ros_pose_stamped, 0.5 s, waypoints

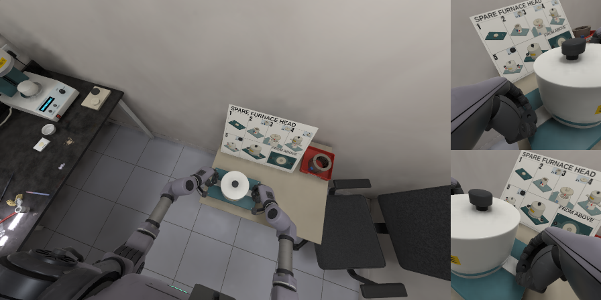R 369 -87 866, -5 31 -95, 99 14 0, 23, tips 15 27 124, 22 64 125, 5 64 125, -12 43 56, -28 40 51. L 370 133 866, -4 -31 -95, -99 13 0, 22, tips 15 -26 124, 22 -64 126, 5 -62 125, -12 -43 56, -28 -40 51. Base. Camera 213 18 1781, 34 11 -93, 31 -95 0
right_pose: {position: {x: 0.3688, y: -0.0869, z: 0.8658}, orientation: {x: -0.646, y: -0.747, z: -0.102, w: 0.119}}
right_gripper: {position: 0.0227}
right_thumb: {thumb_x: 0.0151, thumb_y: 0.0266, thumb_z: 0.1243}
right_index: {index_x: 0.0220, index_y: 0.0643, index_z: 0.1251}
right_middle: {middle_x: 0.0050, middle_y: 0.0644, middle_z: 0.1252}
right_ring: {ring_x: -0.0118, ring_y: 0.0429, ring_z: 0.0558}
right_little: {little_x: -0.0277, little_y: 0.0400, little_z: 0.0509}
left_pose: {position: {x: 0.3697, y: 0.1326, z: 0.8656}, orientation: {x: 0.650, y: -0.744, z: 0.104, w: 0.117}}
left_gripper: {position: 0.0222}
left_thumb: {thumb_x: 0.0151, thumb_y: -0.0258, thumb_z: 0.1243}
left_index: {index_x: 0.0220, index_y: -0.0640, index_z: 0.1256}
left_middle: {middle_x: 0.0050, middle_y: -0.0619, middle_z: 0.1249}
left_ring: {ring_x: -0.0118, ring_y: -0.0426, ring_z: 0.0556}
left_little: {little_x: -0.0277, little_y: -0.0400, little_z: 0.0511}
base: {forward: 0.0000, left: 0.0000, turn_left: 0.000}

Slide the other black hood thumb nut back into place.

right_pose: {position: {x: 0.3683, y: -0.0868, z: 0.8665}, orientation: {x: -0.640, y: -0.753, z: -0.097, w: 0.113}}
right_gripper: {position: 0.0314}
right_thumb: {thumb_x: 0.0153, thumb_y: 0.0205, thumb_z: 0.1242}
right_index: {index_x: 0.0221, index_y: 0.0706, index_z: 0.1252}
right_middle: {middle_x: 0.0050, middle_y: 0.0708, middle_z: 0.1256}
right_ring: {ring_x: -0.0116, ring_y: 0.0430, ring_z: 0.0558}
right_little: {little_x: -0.0273, little_y: 0.0393, little_z: 0.0514}
left_pose: {position: {x: 0.3690, y: 0.1315, z: 0.8664}, orientation: {x: 0.641, y: -0.754, z: 0.095, w: 0.111}}
left_gripper: {position: 0.0309}
left_thumb: {thumb_x: 0.0159, thumb_y: -0.0204, thumb_z: 0.1243}
left_index: {index_x: 0.0221, index_y: -0.0704, index_z: 0.1256}
left_middle: {middle_x: 0.0050, middle_y: -0.0692, middle_z: 0.1249}
left_ring: {ring_x: -0.0115, ring_y: -0.0418, ring_z: 0.0562}
left_little: {little_x: -0.0275, little_y: -0.0401, little_z: 0.0510}
base: {forward: 0.0000, left: -0.0001, turn_left: 0.000}
